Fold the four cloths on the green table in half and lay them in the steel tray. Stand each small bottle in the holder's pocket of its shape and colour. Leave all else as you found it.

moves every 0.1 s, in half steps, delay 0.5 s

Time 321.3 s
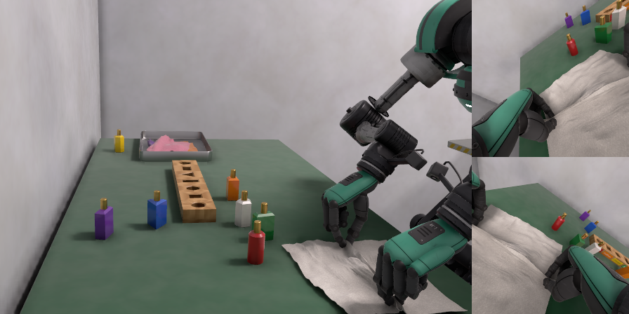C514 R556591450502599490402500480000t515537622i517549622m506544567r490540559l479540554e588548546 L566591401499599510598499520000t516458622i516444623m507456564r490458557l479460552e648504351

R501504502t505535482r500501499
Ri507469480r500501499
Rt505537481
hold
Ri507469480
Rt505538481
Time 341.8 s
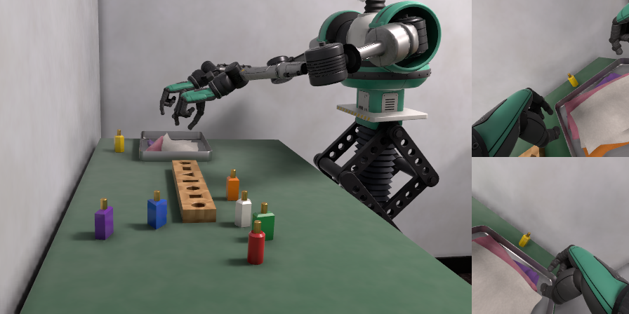C514 R443564658473595486408470475014t516526624i515567625m507544574r490541566l479539560e548525721 L466564598473596503596526511015t515474624i515433625m506457574r490460566l478461560e558510535

R502490499 L514490490
L505496494
hold
L500500500
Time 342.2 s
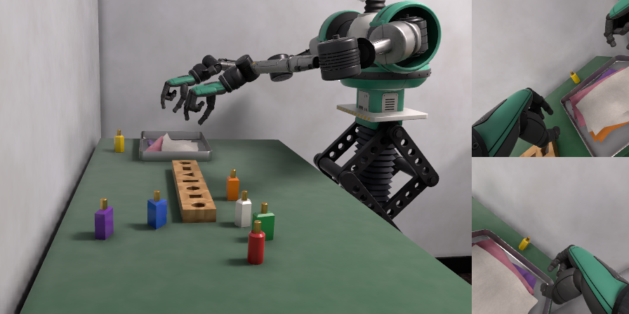C514 R444558657472595487409469471014t516526624i515567625m507544574r490541566l479539560e548523722 L474558592474597502597526506015t515474624i515433625m506457574r490460566l478461560e564507526

R500498500
hold
R500496500 L500498500
Re497508505 Le497504497
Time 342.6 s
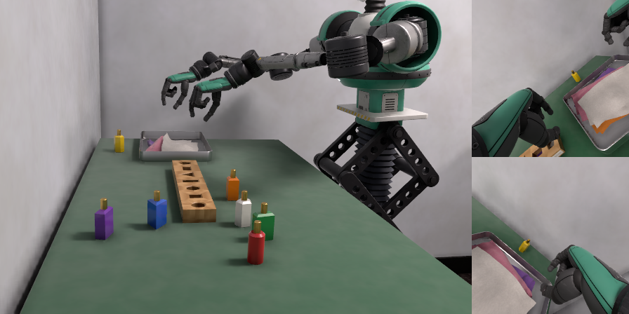C514 R445556657471595487410469469014t516526624i515567625m507544574r490541566l479539560e548522722 L478556589475597502597525505015t515474624i515433625m506457574r490460566l478461560e567505522

Re496516507 Le496510493
Re494522508 L502500499e496518493
Re494520508 Le496518493
R500494500e492524509 L500496500e493522492
Re492528509 Le491526492
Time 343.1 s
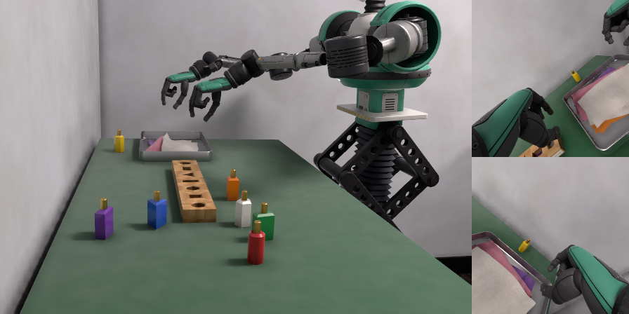C514 R445555657471595487410469469014t516526624i515567625m507544574r490541566l479539560e548522722 L478555589475597502597525505015t515474624i515433625m506457574r490460566l478461560e567505523

Re490530507 Le491528492
Re490530507 Le491528492
Re488532508 L500496500e489528493
Re488534508 Le489530491
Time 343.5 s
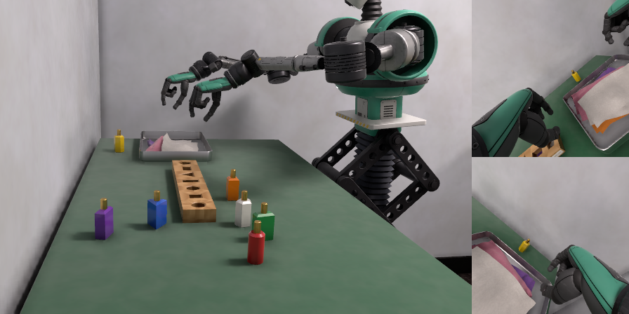C514 R445556657471595487410469469014t516526624i515567625m507544574r490541566l479539560e546526724 L478556589475597502597525505015t515474624i515433625m506457574r490460566l478461560e566508521

Re485534507 Le488532493
R500498500e485534505 Le488532493
Re487534504 L500498500e488530493
Re487530504 L502500499e488528495
